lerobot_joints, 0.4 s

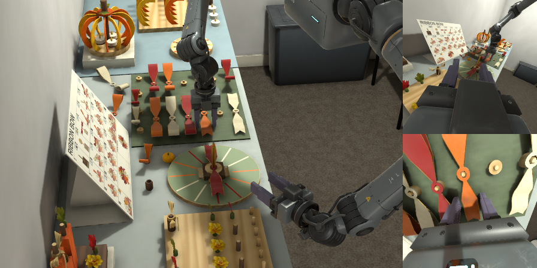R joints 43 57 -96 108 -50 -36 53, 270 -276 17, 0 0 -100, -97 25 0, 46. L joints -7 76 -53 99 16 59 43, 317 284 221, 33 -95 -1, -95 -33 -1, 49. Torso joints 736. Base. Camera 838 1339 1255, -26 -76 -60, -94 34 -2
{"right_j1.pos": 43.4, "right_j2.pos": 56.6, "right_j3.pos": -96.3, "right_j4.pos": 107.6, "right_j5.pos": -49.5, "right_j6.pos": -35.8, "right_j7.pos": 53.4, "right_grip.pos": 49, "left_j1.pos": -6.7, "left_j2.pos": 76.4, "left_j3.pos": -52.8, "left_j4.pos": 99.2, "left_j5.pos": 16.3, "left_j6.pos": 59.2, "left_j7.pos": 43.4, "left_grip.pos": 52, "t1.pos": 735.7, "forward.pos": 0.0, "left.pos": 0.0, "turn_left.pos": 0.0}

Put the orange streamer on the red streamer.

{"right_j1.pos": 43.5, "right_j2.pos": 56.6, "right_j3.pos": -96.4, "right_j4.pos": 107.6, "right_j5.pos": -49.5, "right_j6.pos": -35.8, "right_j7.pos": 53.1, "right_grip.pos": 39, "left_j1.pos": -6.7, "left_j2.pos": 76.4, "left_j3.pos": -52.8, "left_j4.pos": 99.2, "left_j5.pos": 16.3, "left_j6.pos": 59.2, "left_j7.pos": 43.4, "left_grip.pos": 52, "t1.pos": 735.7, "forward.pos": 0.0, "left.pos": -0.1, "turn_left.pos": 0.0}
